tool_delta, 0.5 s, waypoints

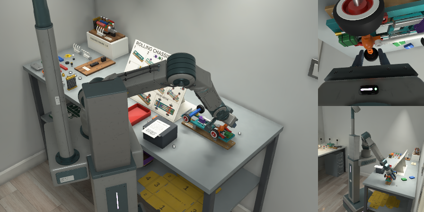R 327 1059 1402, 41 75 51, -69 -10 71, 42. Base. Camera 1134, 0 57 82, 100 0 0

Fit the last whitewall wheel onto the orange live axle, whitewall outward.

R509500493500500500490 B500500500
